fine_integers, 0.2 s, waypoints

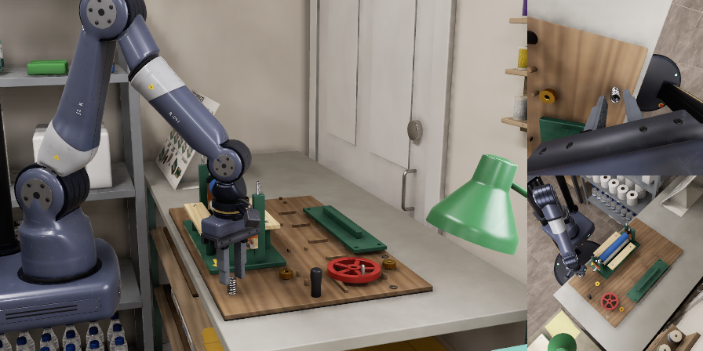R 376 -172 930, 0 1 -100, -87 -50 0, 30. Base. Camera 111 -1284 1415, 28 93 -25, 96 -29 -1
37610,-17184,93009,-27148,15689,72,2950,0,0,0

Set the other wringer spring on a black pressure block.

37620,-17206,91465,-27146,15688,41,2951,-17,55,2
